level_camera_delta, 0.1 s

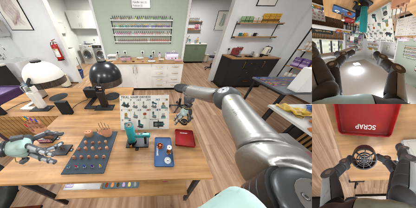R 243 648 626, 1 100 -1, -100 1 -3, 51, tips 0 -35 144, 23 79 145, 0 34 146, -23 79 145. L -459 427 297, 78 34 52, -55 -1 83, 43, tips 0 32 145, 23 -103 129, 0 -29 147, -23 -103 129. Base. Head -24 36. Camera 728, 0 59 80, 100 0 0

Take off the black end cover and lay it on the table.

R501518499500500500486t500547477i500500500m500435455r500500500 L500500500500500500501t500500500i500500499m500500500r500500499 B500500500 E501500
